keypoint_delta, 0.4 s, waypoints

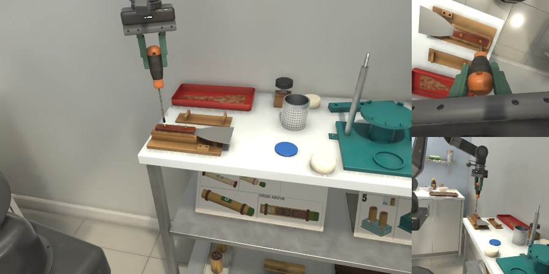R -132 267 690, 0 100 0, -98 0 -18, 31. Base. Camera 492, -3 58 82, 100 5 0

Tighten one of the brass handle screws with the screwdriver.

R498501500469501526530501471 B500500500
